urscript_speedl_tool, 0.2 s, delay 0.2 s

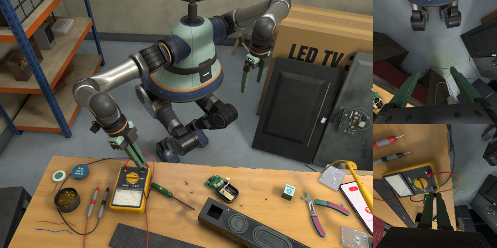R -142 718 497, 34 93 -14, 39 0 92, 7. L 245 668 814, 0 100 0, 76 0 65, 80. Camera 1521, 0 74 68, 100 0 0

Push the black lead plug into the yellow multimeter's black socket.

speedl(in_tool([0.006, 0.000, 0.018, 0.00, 0.00, 0.00]), a=5) # right
rq_move(255) # right
speedl(in_tool([0.000, 0.000, 0.000, 0.00, 0.00, 0.00]), a=5) # left
rq_move(0) # left
